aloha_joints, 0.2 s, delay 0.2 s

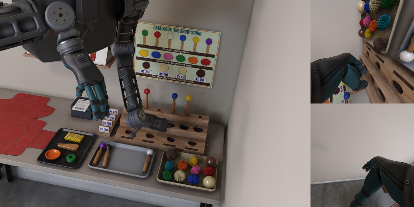R joints 94 68 -76 139 -110 89 -110, 422 -201 668, 0 0 -100, 100 0 0, 96, tips 15 -12 123, 21 106 124, 4 106 125, -13 107 122. L joints -37 17 -19 95 129 89 -124, 96 404 146, -56 63 -53, -79 -60 13, 18, tips 15 -30 124, 24 -63 125, 6 -64 125, -10 -40 66. Torso joints 660. Base. Camera 1091 -641 1170, -60 60 -53, 68 73 7
[-0.644, 0.301, -0.333, 1.650, 2.251, 1.548, -2.170, 0.19, 0.015, -0.030, 0.124, 0.024, -0.063, 0.125, 0.006, -0.064, 0.125, -0.010, -0.040, 0.066, 1.640, 1.180, -1.320, 2.432, -1.925, 1.546, -1.912, 1.00, 0.015, -0.012, 0.123, 0.021, 0.106, 0.124, 0.004, 0.106, 0.125, -0.013, 0.107, 0.122, 0.660, 0.000, 0.000, 0.000]

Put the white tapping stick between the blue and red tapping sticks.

[-0.745, 0.320, -0.343, 1.748, 2.254, 1.344, -1.934, 0.19, 0.015, -0.030, 0.124, 0.023, -0.063, 0.125, 0.006, -0.064, 0.125, -0.010, -0.040, 0.066, 1.640, 1.180, -1.320, 2.433, -1.925, 1.546, -1.912, 1.00, 0.015, -0.012, 0.123, 0.021, 0.106, 0.124, 0.004, 0.106, 0.125, -0.013, 0.107, 0.122, 0.660, 0.000, 0.000, 0.000]
